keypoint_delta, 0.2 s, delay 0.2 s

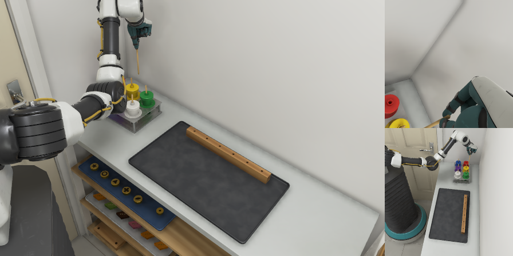R -173 671 1182, 0 100 0, 10 0 99, 0, tips 15 40 124, 16 55 125, 7 45 63, -10 42 56, -22 41 51. Base. Camera 1815, 3 67 74, 100 -5 0

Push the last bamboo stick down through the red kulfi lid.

R503499498498500497499500506t501511497i502490496m500500500r500500500l500500500 B527521547
